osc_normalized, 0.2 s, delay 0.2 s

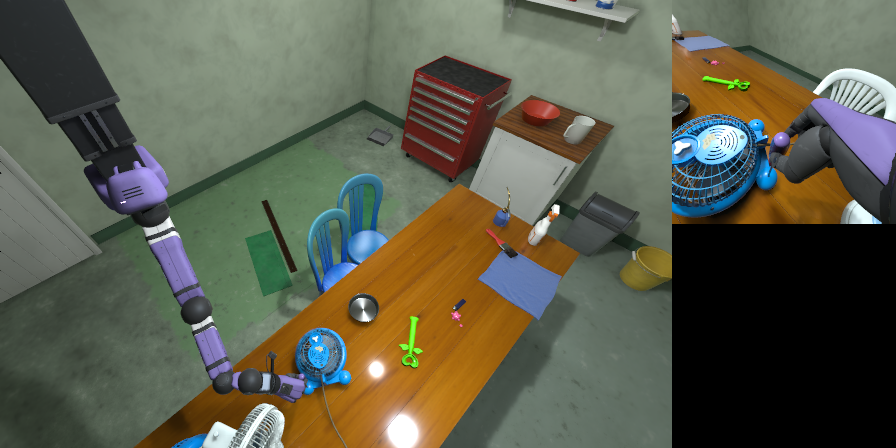R 634 89 964, -19 44 -88, 93 36 -2, 1, tips 16 31 121, 16 63 122, 7 32 70, -8 28 64, -17 31 56. Base. Camera 967 -40 2238, -48 44 -76, 68 73 0

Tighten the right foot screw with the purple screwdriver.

[-0.003, -0.009, -0.002, -0.009, 0.025, -0.313, 1.00, 0.000, 0.000, 0.000, 0.000, 0.000, 0.000, 0.000, 0.000, 0.000, 0.000, 0.000, 0.000, 0.000, 0.000, 0.000, 0.000, 0.000, 0.000]
